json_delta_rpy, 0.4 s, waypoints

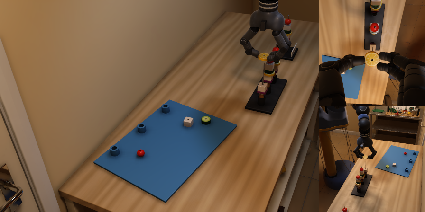R 131 -1001 208, 0 0 -100, -83 55 0, 30, tips 0 -28 158, 15 25 159, -15 24 159. Base. Camera 546 177 897, -3 -81 -58, -99 9 -8

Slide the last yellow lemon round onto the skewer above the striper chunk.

{"arm": {"position": {"x": -5.0, "y": -2.8, "z": -8.9}, "rotation": {"roll": -0.2, "pitch": 0.3, "yaw": 0.0}, "grip": 0.10, "thumb": {"thumb_x": 0.0, "thumb_y": 2.8, "thumb_z": -0.8}, "index": {"index_x": 0.0, "index_y": -2.7, "index_z": -0.9}, "middle": {"middle_x": 0.0, "middle_y": -3.2, "middle_z": -1.2}}, "base": {"forward": 0.0, "left": -0.1, "turn_left": 0.0}}
